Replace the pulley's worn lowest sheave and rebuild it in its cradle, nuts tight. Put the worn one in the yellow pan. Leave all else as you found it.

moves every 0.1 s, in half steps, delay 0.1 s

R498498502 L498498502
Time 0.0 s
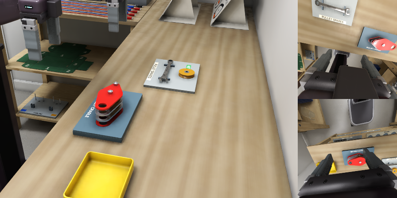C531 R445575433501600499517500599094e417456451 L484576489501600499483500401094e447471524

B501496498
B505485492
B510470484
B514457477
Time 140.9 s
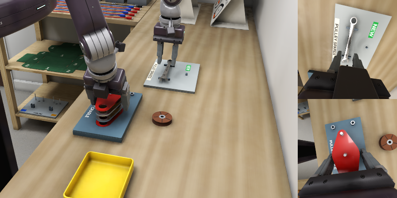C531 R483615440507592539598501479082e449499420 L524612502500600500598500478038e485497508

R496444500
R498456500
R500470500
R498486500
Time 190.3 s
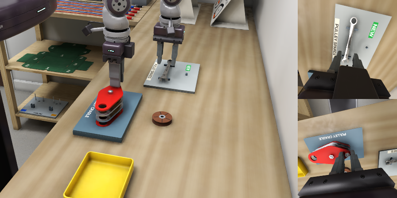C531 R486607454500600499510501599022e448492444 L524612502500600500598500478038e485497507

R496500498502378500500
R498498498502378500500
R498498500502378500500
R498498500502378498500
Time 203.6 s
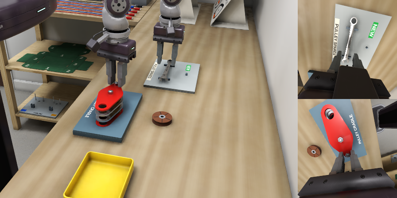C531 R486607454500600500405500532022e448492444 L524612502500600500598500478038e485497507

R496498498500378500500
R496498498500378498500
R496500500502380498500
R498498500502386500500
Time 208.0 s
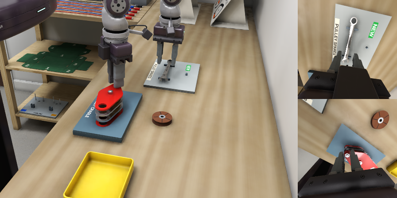C531 R486607454500600500556500417022e448492444 L524612502500600500598500478038e485497507

R498500500502420500500
R498498500502394500500
R498498498502380500500
R498498498500378500500
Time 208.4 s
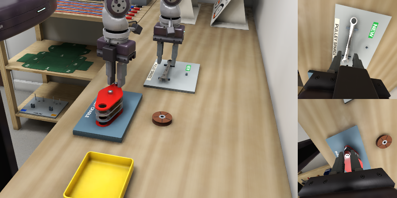C531 R486607454500600500595500468022e448492444 L524612502500600500598500478038e485497507

R498498498500378500500
R496498500502378500500
R496498500502378500500
R498498500502378500500
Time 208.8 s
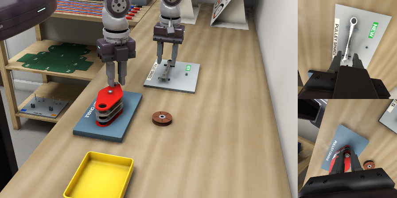C531 R486607454500600500584500555022e448492444 L524612502500600500598500478038e485497507

R498498500502380500500
R498498498502378500500
R498498498500380500500
R498498500500378500500
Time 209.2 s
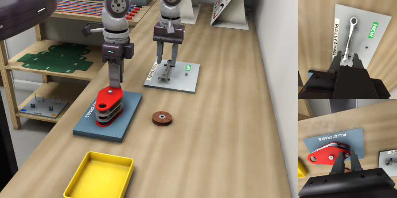C531 R486607454500600500509500600022e448492444 L524612502500600500598500478038e485497507

R496500500502380500500
R496500500502380500500
R498498498502378500500
R498498498502376500500
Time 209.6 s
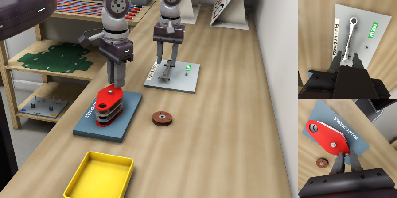C531 R486607454500600500428500570022e448492444 L524612502500600500598500478038e485497507

R498498498500380498500
R496498500500380498500
R496498500502378500500
R498498500502380500500
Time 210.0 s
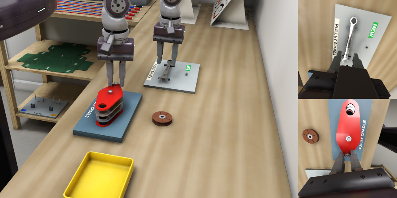C531 R486607454500600500401500487022e448492444 L524612502500600500598500478038e485497507

R498498498500380500500
R498498498500388500500
R498498500502430500500
R496498500502472498500
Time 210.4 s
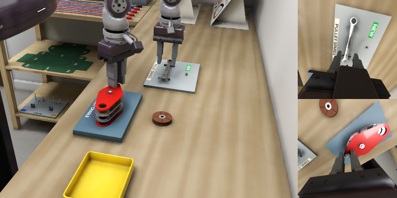C531 R486607454499600500442500418022e448492444 L524612502500600500598500478038e485497507

hold
hold
R498498500500508500478
R498498500500516500500
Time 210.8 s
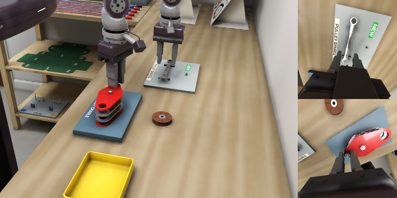C531 R486607454500600501446501416022e448492443 L524612502500600500598500478038e485497507

R498500498500534500500
R498500498498558500500
R498500500498582500500
R498500500500602500500
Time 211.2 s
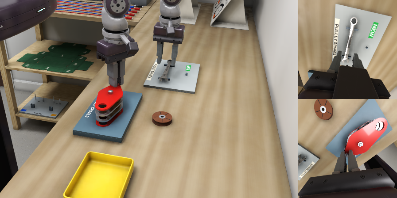C531 R486607454500600500422500438012e448492444 L524612502500600500598500478038e485497507

R500500500500610500500
R500500500498614500500
R498500500498612500500
R498500500498614500500
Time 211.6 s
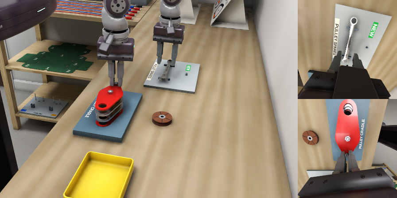C531 R486607454500600500401500514012e448492444 L524612502500600500598500478038e485497507

R498500500500612500500
R498500500500612500500
R498500500498612500500
R498500500498612500500
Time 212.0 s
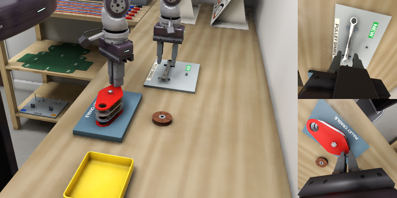C531 R486607454501600500443500582012e448492444 L524612502500600500598500478038e485497507

R498500500500614500500
R498500500500612500500
R500500500498612500500
R500500500498614500500
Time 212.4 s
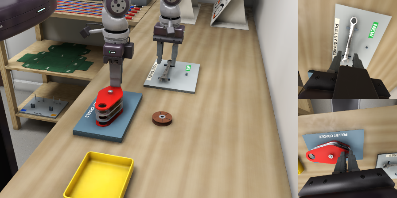C531 R486607454500600500522500598012e448492444 L524612502500600500598500478038e485497507

R498500500498614500500
R498500500498606500500
R498500500498568500500
R498500500500526500500
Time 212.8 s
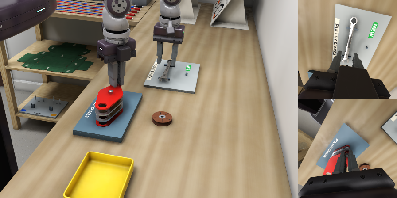C531 R486607454499600500584501554012e448492444 L524612502500600500598500478038e485497507

hold
hold
R498500500500542500500
R498500500498586500500
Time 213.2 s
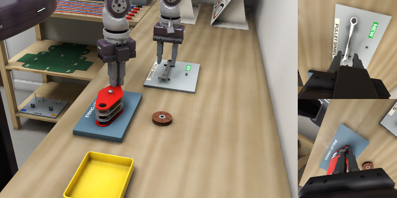C531 R486607454500600500588500547012e448492444 L524612502500600500598500478038e485497507

R498500500498604500500
R498500500498604500500
R498500500498606500500
R498500500500598500500
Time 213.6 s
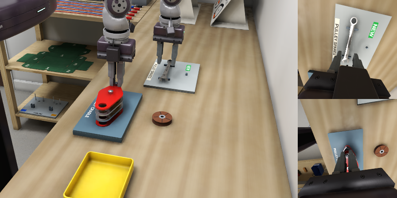C531 R486607454499600500597500475012e448492444 L524612502500600500598500478038e485497507

R498500500500564500500
hold
hold
hold
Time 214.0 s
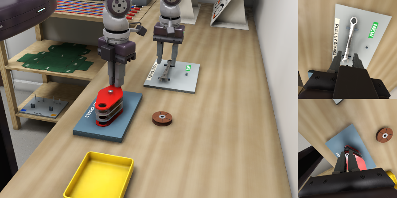C531 R486607454499600500582501442012e448492444 L524612502500600500598500478038e485497507

R498500500500502498540 L498512502500500500490
R498500500500502498540 L498526502
R498498500500502500539 L498534502
R498494500 L500534502500500498500
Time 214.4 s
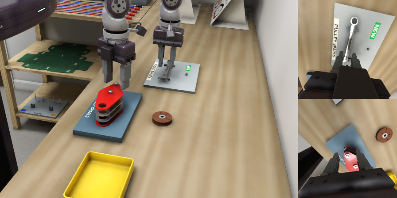C531 R486608454500600500581500441067e448492444 L524616503500600500598501478028e486499508

R498488500 L498530502
R498482498500496500500 L498522500
R502476496500476500500 L496510498
R511472491500450500500
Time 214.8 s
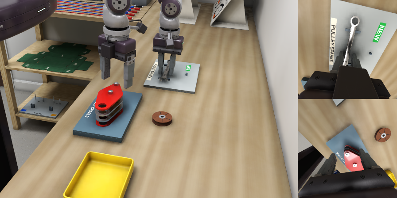C531 R486605454500600500583500444072e448491444 L524622503500600500598500479028e488505508

R526476483502426500500
R545486475502410500500
R559494467502404500500
R567496462500400500500
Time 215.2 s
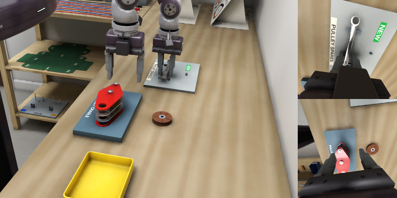C531 R494601450499600500600501497072e449490441 L524622503500600500598500478028e488505507

R569500462500400498500
R569504462502400498500
R565512466502402498500
R556524469500400498500
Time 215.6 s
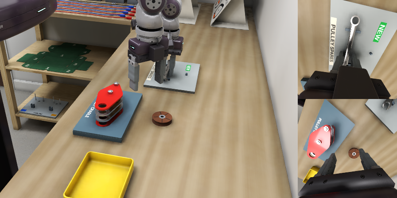C531 R509602442499600500576500565072e455498436 L524622503500600500598500478028e488505507

R543532475500402498500
R530532482500406498500
R520526488500418498500
R511516493500436498500
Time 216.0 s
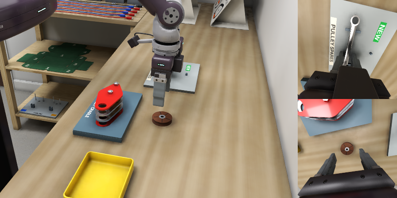C531 R518608437500600500516500599072e461509433 L524622503500600500598500478028e488505507

R502508496500464498500
hold
L498498500
R498498500500500500500
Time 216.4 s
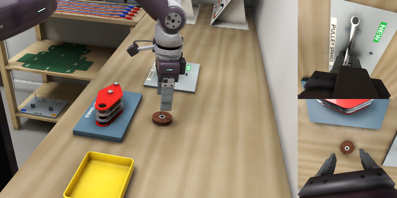C531 R519610437500600500493500600072e462512433 L524622503500600500598500478028e488505507

hold
hold
hold
R496512498 L496498500500500500472
R494528497
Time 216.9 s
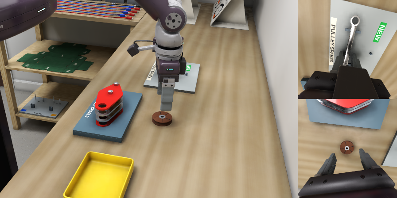C531 R519610437500600500493500600072e462513433 L524622503500600500598500478028e488505508

R494542497
R496548500 L498498498
R496544500
R496532500
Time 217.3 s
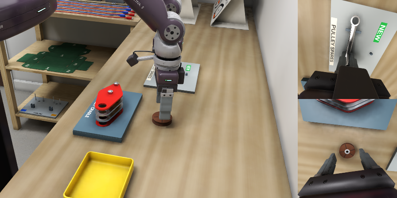C531 R519619437500600500493500600072e463519433 L524622503500600500598500479013e488505508

R496524498 L498498500
R496520498
R498510500
R498502500
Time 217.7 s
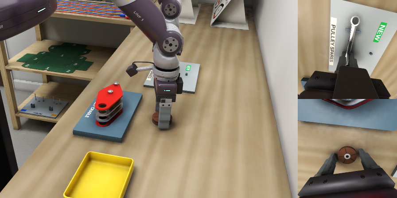C531 R519625436500600500493500600072e464524433 L524622503500600500598500478013e488505508

hold
hold
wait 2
R498498500500500500460
R498498500500500500460
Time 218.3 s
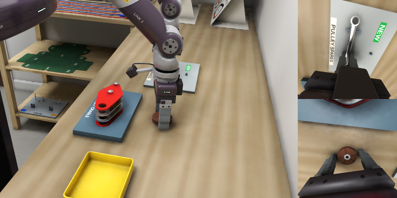C531 R519626437500600500493500600072e464525433 L524622503500600500598500478013e488505508

R498498500500500500460
R496498500500500500490
R496498498500500500490
R496498498500500500490
hold
R498498500
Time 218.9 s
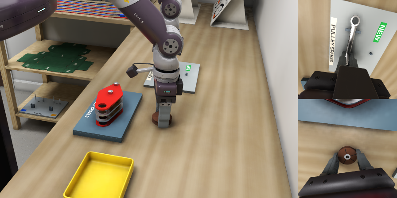C531 R519626437500600500493500600053e464525433 L524622503500600500598500478013e488505508

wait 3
R495484495
R491466489
R487444478
R480432467
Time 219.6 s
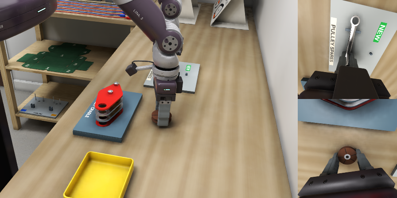C531 R518623436500600500493500600053e463522432 L524622503500600500598500478013e488505508

R468432450500500500500
R458440432
R452462417
R447482409 L498496498
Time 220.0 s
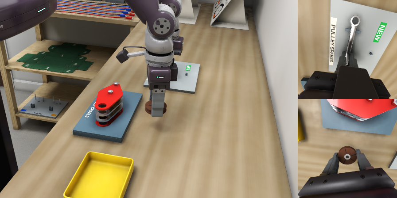C531 R512609426501600500493500600053e459506426 L524622503500600500598500478013e488505508

R445494405 L498484498500498500500
R445498405 L496468498
R445500405 L487450492500494500500
R445500407500500500500 L476438485500490500500
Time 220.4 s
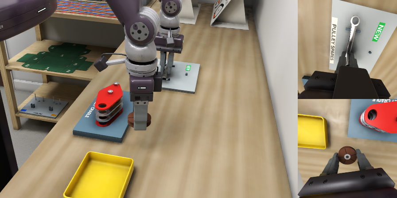C531 R502607406500600500493500600053e455499414 L524619503500600500598500479013e487503508

R443500406 L456440468502488500500
R445500409 L437450456502486500500
R452500415 L426458446500482500500e466448464
R458500428 L420466444500478502500
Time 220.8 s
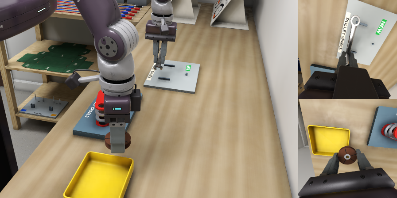C531 R491608386501600500493500600053e449496402 L516608497501600501599499488013e480490503

R468500446 L421474442500478502500
R478502465 L417486441500478502500
R490498483 L417490441498480500500
L418498446498482500500
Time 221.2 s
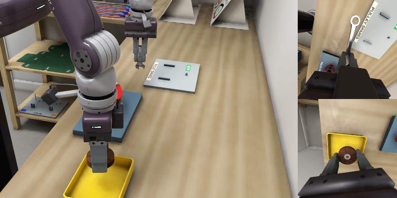C531 R484608374500600500493500600053e446496394 L499602484501600501600499504013e471482494

R498496502 L428502451500486502500
L437502456500488502500
L454500468
L468500480500496500500
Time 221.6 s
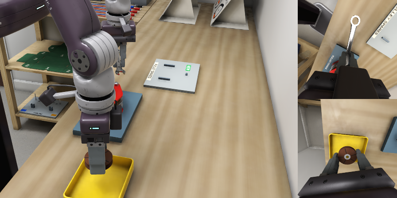C531 R484608373500600500493500600053e446496394 L484602473500600501599499515013e464480485

L483500490
hold
hold
hold
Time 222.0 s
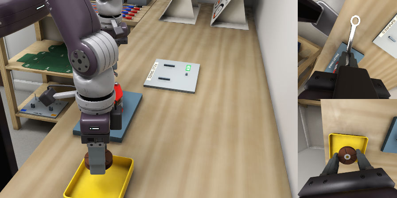C531 R484608373500600500493500600053e446496394 L480602469500600501599500516013e461479483

hold
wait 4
L500500504
R500498504
L500498504
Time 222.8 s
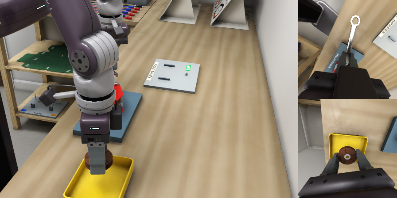C531 R484608373500600500493500600053e446496394 L480603470500600501599500516013e462479483

hold
hold
L498508502500496500500
L496518501500492500500
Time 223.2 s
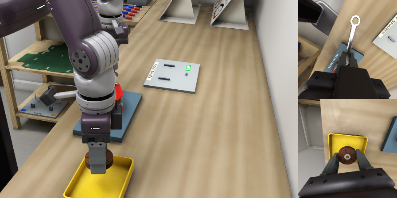C531 R484608373500600500493500600053e446496394 L480603470500600501599500516013e462479483

L496522501
L498518502498496500500
L500512498
L503504494
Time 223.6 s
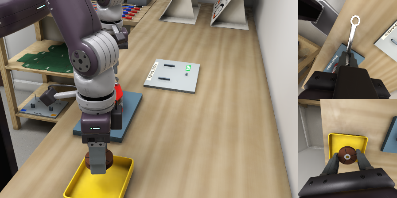C531 R484608373500600500493500600053e446496394 L480607470500600500598500521013e464483482

L503498490
L505498491
L505498491
L505498493
